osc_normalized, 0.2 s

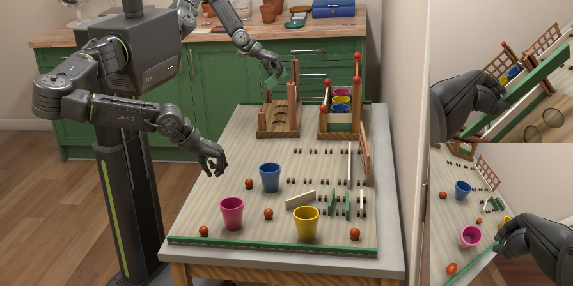R 481 -281 225, 0 0 -100, 76 64 0, 6, tips 12 30 104, 20 49 105, 5 49 106, -8 34 55, -18 33 50. L 298 496 224, 26 0 -97, -94 -22 -26, 4, tips 12 -30 105, 20 -46 104, 3 -47 106, -8 -34 55, -18 -33 50. Base. Camera 1204 -1328 910, -51 75 -43, 85 52 -10

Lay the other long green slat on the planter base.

[-0.002, 0.001, 0.001, 0.000, 0.000, 0.000, 0.85, 0.000, 0.000, 0.000, 0.000, 0.000, 0.000, 0.000, 0.000, 0.000, 0.000, 0.000, 0.000, 0.000, 0.000, 0.000, -0.199, 0.018, -0.157, 0.074, 0.037, 0.064, 1.00, 0.000, 0.000, 0.000, 0.000, 0.000, 0.000, 0.000, 0.000, 0.000, 0.000, 0.000, 0.000, 0.000, 0.000, 0.000, 0.000, 0.000, 0.000]
